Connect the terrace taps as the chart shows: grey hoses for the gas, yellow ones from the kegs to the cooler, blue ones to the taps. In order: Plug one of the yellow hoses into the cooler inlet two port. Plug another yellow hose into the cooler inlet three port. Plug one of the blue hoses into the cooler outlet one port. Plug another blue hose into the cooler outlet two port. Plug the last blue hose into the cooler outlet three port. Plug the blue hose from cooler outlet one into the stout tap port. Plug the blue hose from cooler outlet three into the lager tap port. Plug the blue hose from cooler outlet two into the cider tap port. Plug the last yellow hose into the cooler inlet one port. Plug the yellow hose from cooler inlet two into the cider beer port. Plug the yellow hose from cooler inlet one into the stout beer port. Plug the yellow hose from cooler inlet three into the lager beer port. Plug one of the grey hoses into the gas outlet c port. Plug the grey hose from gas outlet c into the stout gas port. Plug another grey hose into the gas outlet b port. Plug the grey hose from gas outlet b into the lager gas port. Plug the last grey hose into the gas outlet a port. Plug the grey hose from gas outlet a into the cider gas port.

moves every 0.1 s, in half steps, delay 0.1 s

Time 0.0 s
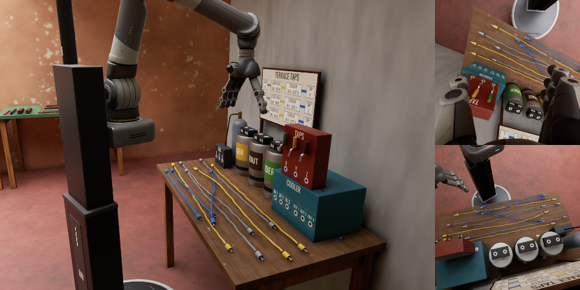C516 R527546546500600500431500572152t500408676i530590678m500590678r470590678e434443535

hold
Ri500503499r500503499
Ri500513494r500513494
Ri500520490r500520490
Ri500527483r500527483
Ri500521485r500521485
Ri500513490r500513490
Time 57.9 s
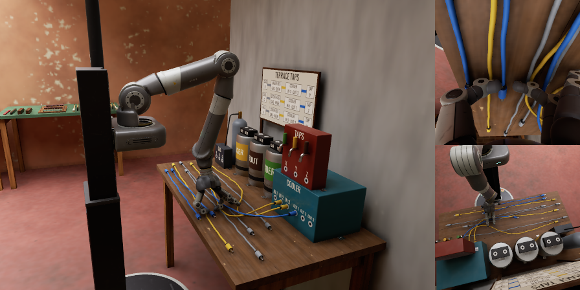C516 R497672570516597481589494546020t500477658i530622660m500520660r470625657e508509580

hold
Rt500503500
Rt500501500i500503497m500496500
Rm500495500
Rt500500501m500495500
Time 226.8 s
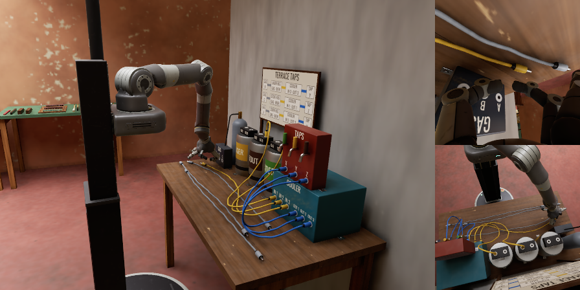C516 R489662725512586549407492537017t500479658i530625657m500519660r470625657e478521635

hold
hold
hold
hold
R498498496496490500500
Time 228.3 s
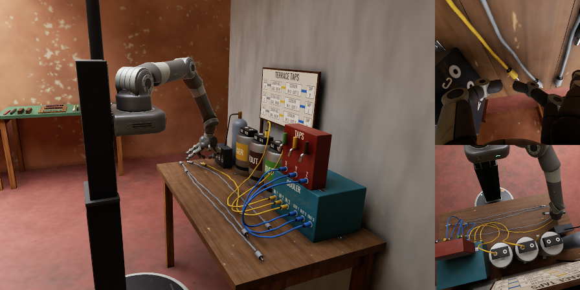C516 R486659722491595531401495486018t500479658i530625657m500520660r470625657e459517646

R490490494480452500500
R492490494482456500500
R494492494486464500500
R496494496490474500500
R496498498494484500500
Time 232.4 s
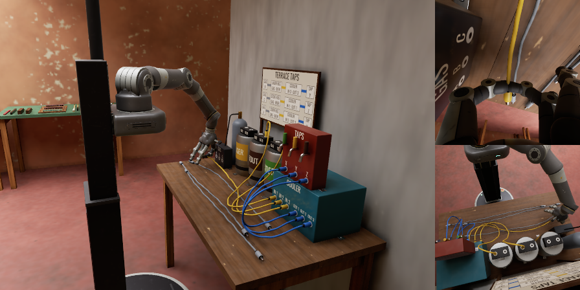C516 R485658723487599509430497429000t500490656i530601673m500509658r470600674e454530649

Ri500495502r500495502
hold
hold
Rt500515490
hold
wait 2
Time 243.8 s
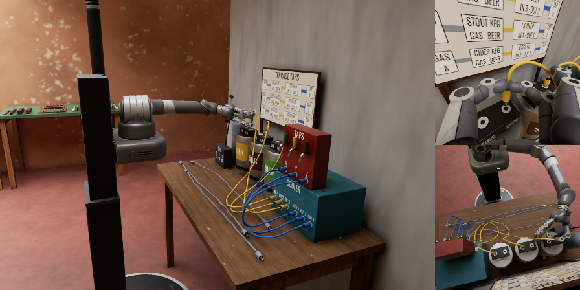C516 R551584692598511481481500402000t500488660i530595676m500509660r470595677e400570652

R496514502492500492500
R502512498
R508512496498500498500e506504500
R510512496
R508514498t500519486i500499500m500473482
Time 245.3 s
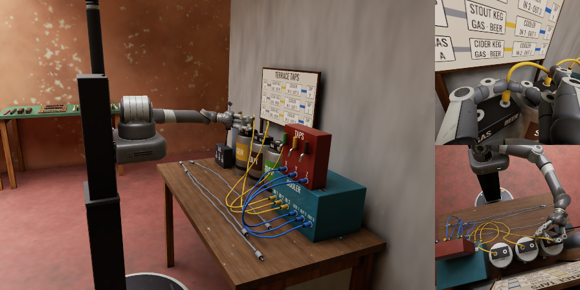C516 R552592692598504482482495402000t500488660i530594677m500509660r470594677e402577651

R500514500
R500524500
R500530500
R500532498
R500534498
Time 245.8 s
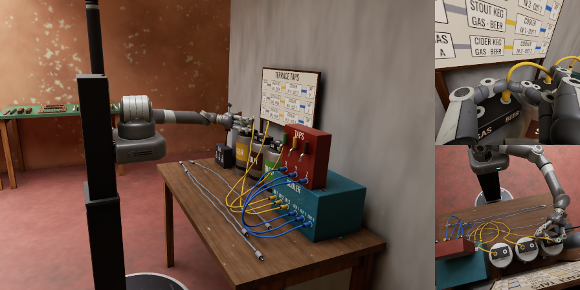C516 R551594692598503482482496402000t500488660i530594677m500509660r470594677e402578651

R500534500e502504500
R500532498
R500532498t500521484
R500530498
hold
R500530498
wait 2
R502522498
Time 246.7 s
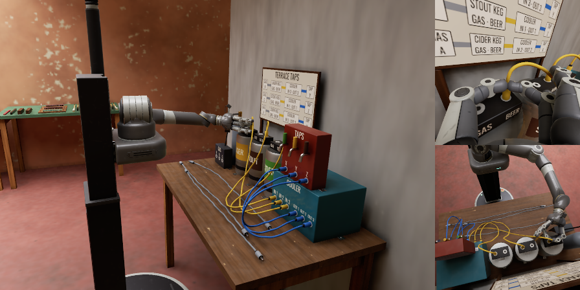C516 R551595692598503482482496402000t500488660i530594677m500509660r470594677e402578651

R504514498
R504504498e498508498
R506496498e498510496
R506494498e500504498
Re500502498
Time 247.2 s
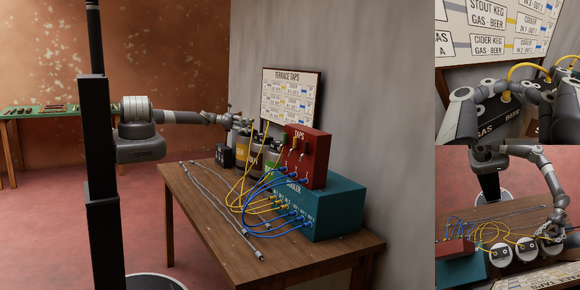C516 R552594692598504482482495402000t500488660i530594677m500509660r470594677e402578651

R502498498
hold
hold
R500512498
R498526498
R498530500e504506500
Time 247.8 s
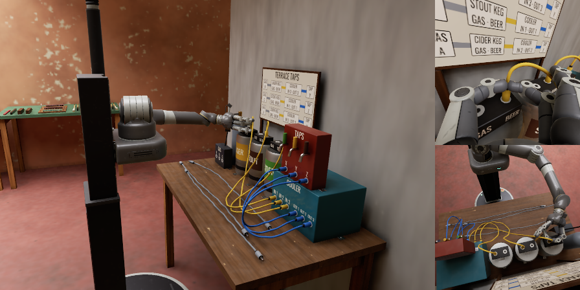C516 R551594692598504482482495402000t500488660i530594677m500509660r470594677e402579650

R500530500
R500530498
R500528498
R504518498
R506506498
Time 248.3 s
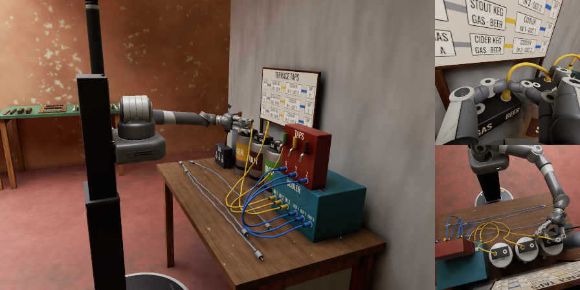C516 R551595692598503482482496402000t500488660i530594677m500509660r470594677e402579650

R506502498e500506498
hold
R504504498
hold
Rt500520485
R500504498t500516487i500506497m500478484r500506497
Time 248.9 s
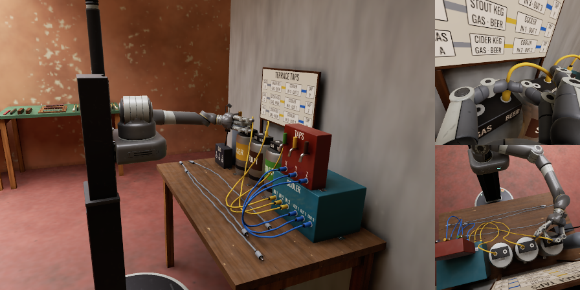C516 R551594692598504482482495402000t500488660i530594677m500509660r470594677e402579650

R494504500t500503493i500517491m500493493r500517491
R476498504t500493498i500528482m500507499r500522487
R452490509t500490499m500511500r500520487e462500491
R416478517502500502500t500491500i500514489m500512502r500515488e438506483
R396468519504500504500t500495499m500506501r500509492e424500477
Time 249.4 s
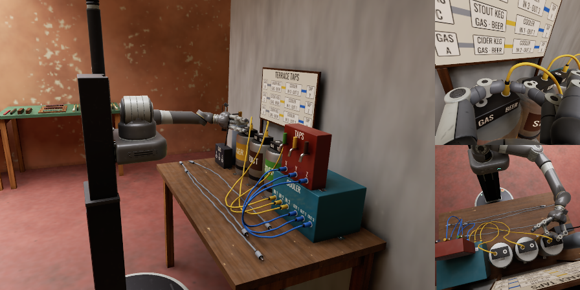C516 R544593693598504482482495402012t500481658i530621660m500516659r470618663e398579649

R402486511514504516500t500498499e432474483
R420516501526508532500e446438493
R434538495533512542500e464416501
R438542493537512545500t500500501e472402502
R440544493537512545500e476390498
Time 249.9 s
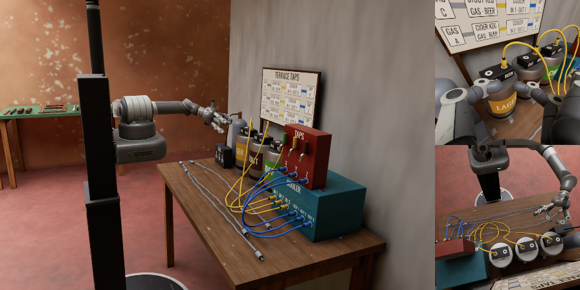C516 R520596695593531481476511403019t500478657i530624657m500520660r470624657e381569646

R440544493535512546500
R438544493535512546500
R438546493535514546500
R436550493533516546500
R436552493531518546500
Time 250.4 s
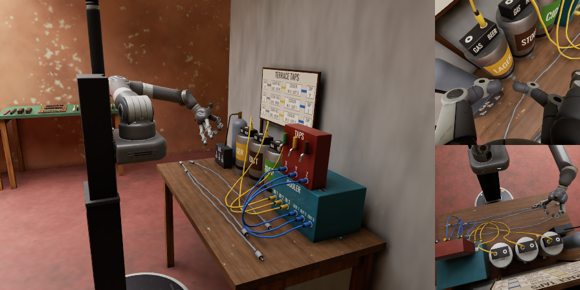C516 R502609693569571490457530415019t500478658i530624657m500520660r470624657e376541644

R434556493529520546500e536404488
R434558493527522546500e548410491
R432560493525524546500
R430562493521526548500
R430564493519528548500
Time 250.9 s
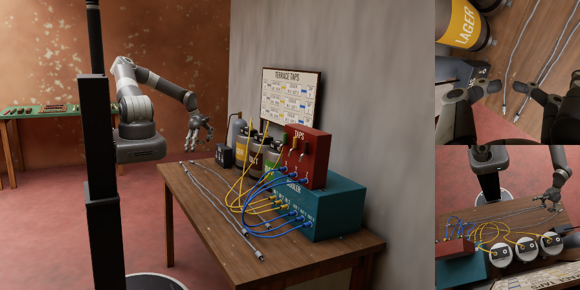C516 R483626692533594502429526435019t500478658i530624657m500520660r470624657e385519641

R430566493517530548500
R430568493517528548500
R432568493517528546500
R444564493513524540500
R456564493510518532500e558516517
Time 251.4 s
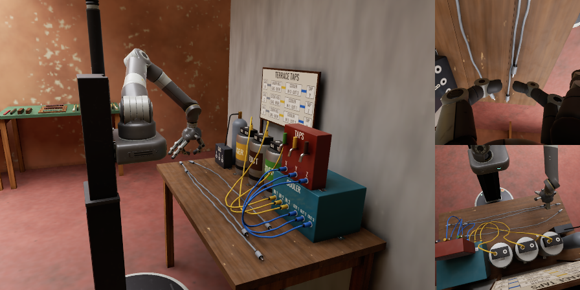C516 R462644691493599514408500460019t500478658i530624657m500520660r470624657e402510642

R474558496508510520500e538526519
R490548498504504508500
R500528498
R502512496
R502502498
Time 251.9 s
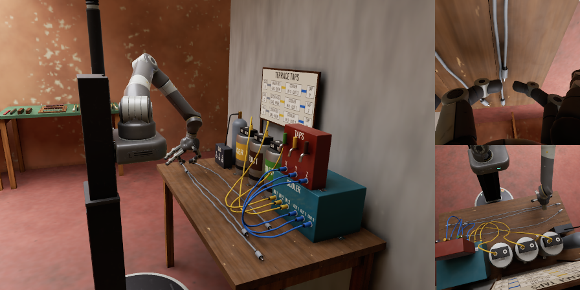C516 R457656690483597519406490466019t500478658i530624657m500520660r470624657e411515646

hold
hold
R498510506
R496522512
R494536520500502498500
R492546524500502496500
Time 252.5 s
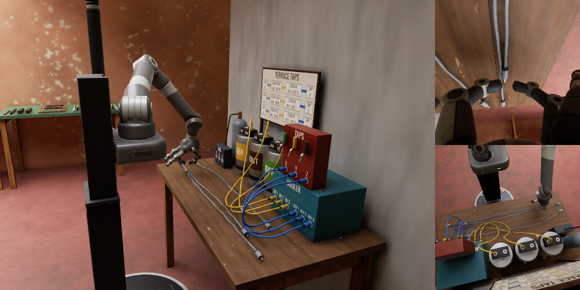C516 R457658692483597519406490466019t500478658i530624657m500520660r470624657e411517647

R492546524
R494540516500500498500
R498530506500502498500
R498522500
R492512496
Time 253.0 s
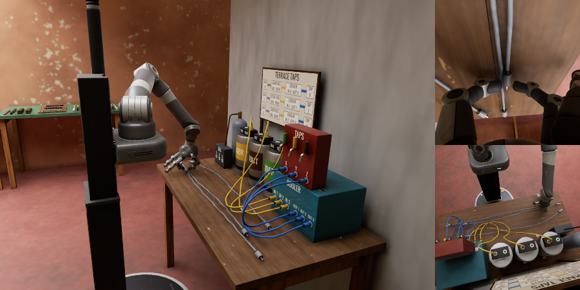C516 R455670697485597519406492468019t500478658i530624657m500520660r470624657e411527650

R484502494
R472500492
R468500490
R474500484500496500500
R484502478500492500500e484494496
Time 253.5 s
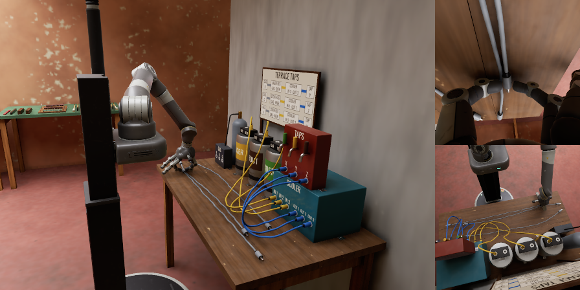C516 R449671694486597519406492467019t500478658i530624657m500520660r470624657e407525650

R496502476500488500500
R506504472500484500500
R508508476500486500500
R506510482500490502500
R504510488
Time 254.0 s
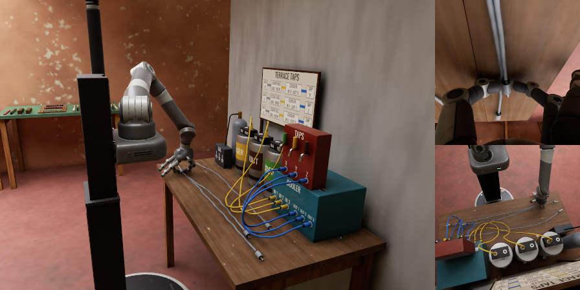C516 R449672689484597518410493457018t500479657i530624657m500520660r470624657e407525649

hold
hold
R502506490498496500500
R504504488498492500500t500498503
R506502488500490500500
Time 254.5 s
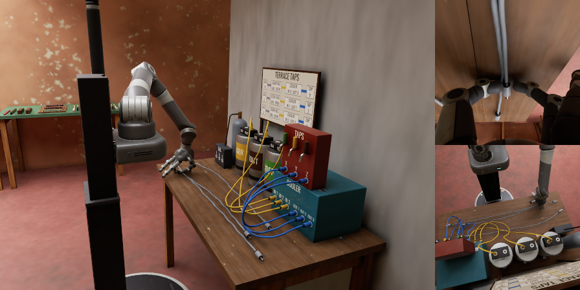C516 R449672687483597517412493453017t500480656i530624657m500520660r470624657e408525650

R508500488500488500500t500497503
R506504490500492500500t500497503
R504510494500496502500t500497503
hold
R504508496498500500500t500496503
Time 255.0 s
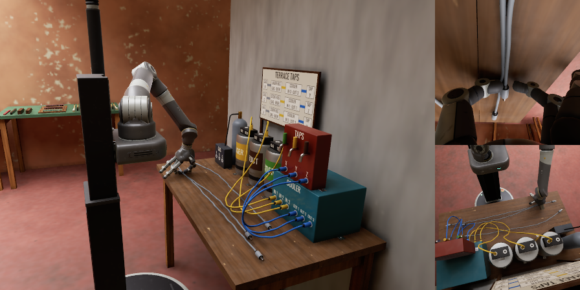C516 R450672686482597516416493446017t500479657i530624657m500520660r470624657e409525650

Rt500496504
hold
Rt500501502m500496500
Rt500503501m500495500
Rm500495500
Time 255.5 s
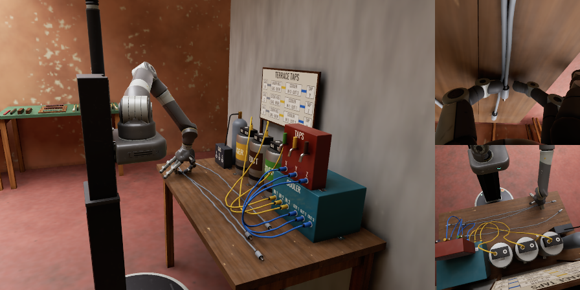C516 R450672686482597516416493446016t500480657i530624657m500519660r470624657e409525650

R500508494t500498501m500495500
Rm500495500
R500508496m500495500
R500508496m500495500
Rm500495500
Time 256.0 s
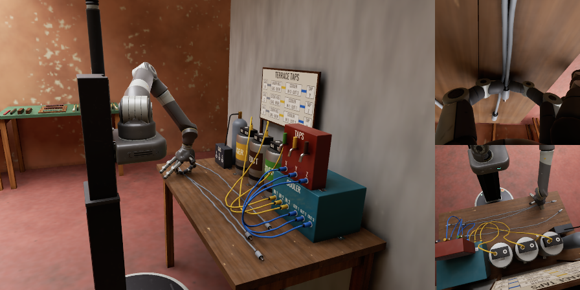C516 R450672686482597516416493446007t500481656i530624657m500511660r470624657e409526650

Rm500495500
R502506496m500495500
Rt500499502m500499499
Rt500504500i500497503m500492495r500498502
Rt500503502i500501500m500496499r500501500
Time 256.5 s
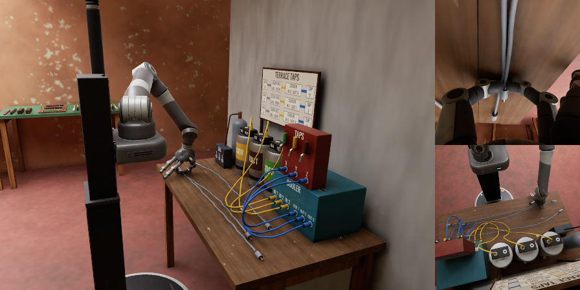C516 R450672686482597516416493446003t500481656i530624657m500507661r470624657e409526650

Rt500502501i500499500m500496498r500500501
Rt500508497i500497502m500485491r500495505
Rt500515493i500494505m500476482r500493506
Rt500517491i500494505m500473479r500492507
Rt500516492i500495504r500492506
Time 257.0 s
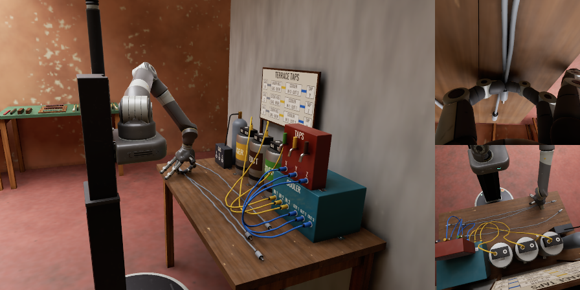C516 R450672686482597516416493446000t500483655i530617664m500505660r470621661e409526650

Rt500516492i500495503m500473479r500492506
Ri500495503r500492506
Ri500496503r500492505
R498506498i500492505m500472478r500495503
R498504498t500517491i500493505
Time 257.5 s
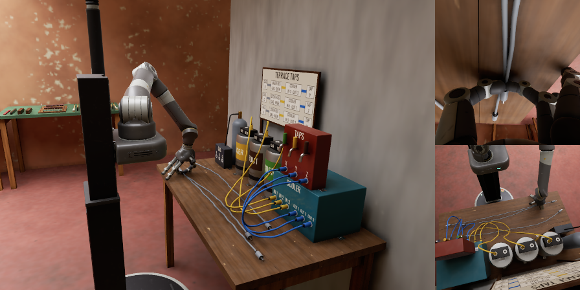C516 R451672686482597515416493446000t500484656i530612667m500505660r470609670e409526650

R498494498i500495503r500496502
R500478500r500495503
R502454500i500499500m500471477r500495503e488468488
R502438500t500516492m500472479r500496502e486456482
R500446500t500513494i500504497m500477484r500496502e490460482
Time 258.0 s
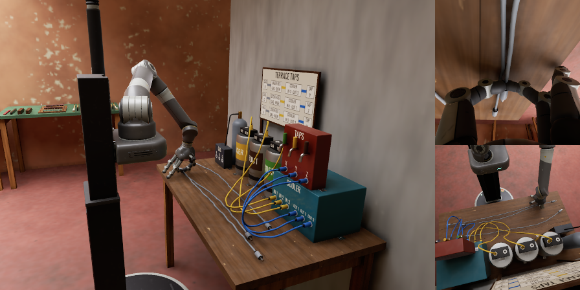C516 R450667685482597515416493446000t500484657i530602674m500505661r470602674e408522648

R502462500t500512494m500479485e494474488
R502480500i500505497r500497501
Rt500508496m500484489
Ri500506496
Ri500505497r500498501
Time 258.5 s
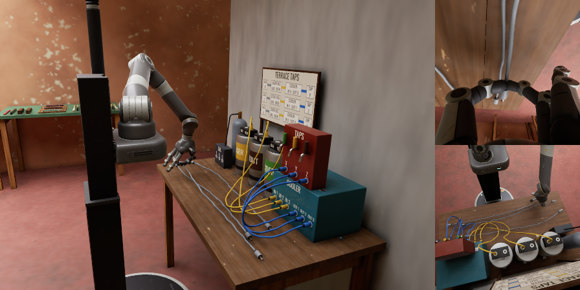C516 R451658685482597515416493446000t500485658i530602674m500505663r470596676e406515645

hold
hold
R502484506500502502500r500499500
R504466514500506506500
R510442524500512508500t500510495i500501499m500482487
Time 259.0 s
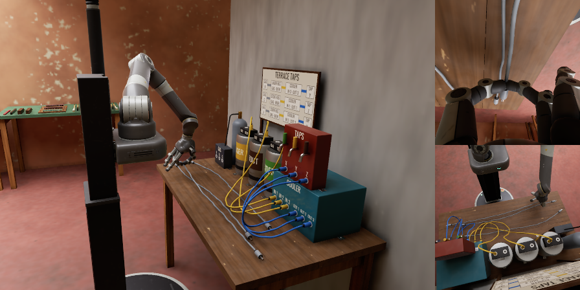C516 R451657686481597515416492447000t500484658i530607671m500505663r470594677e407514645

R514420532500516512500t500509495m500484488
R515398542502518516500t500510495m500482487e524452474
R517386548502520516500t500511494m500480485r500501500
R517384550500522516500t500513492m500477482
R517382550500524518500t500515491m500475480
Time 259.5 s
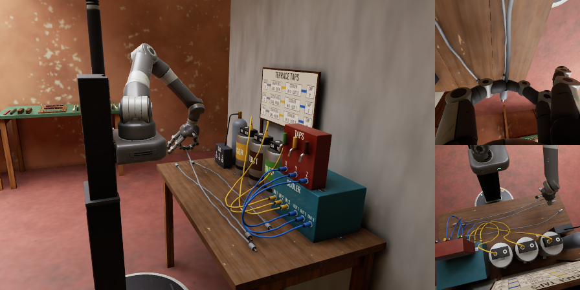C516 R454633696473594520410483460000t500485658i530603673m500505663r470594677e412502639

R519382548500522518500t500516490m500472478
R519382548500522518500t500518489m500470475
R517384550502522518500e530474478
R517384550502522518500e530478480
R517384550502522518500e534480480
